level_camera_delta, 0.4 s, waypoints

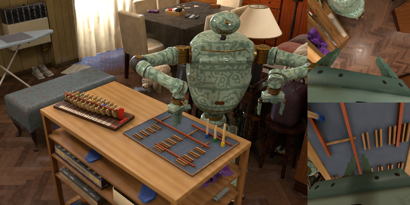R 118 933 1540, 0 100 0, -71 0 -70, 18. L 632 921 1626, 0 100 0, 100 0 0, 110. Base. Camera 1016, 0 47 88, 100 1 0

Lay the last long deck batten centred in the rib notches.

R536522483500500499500 L500500499 B500500500
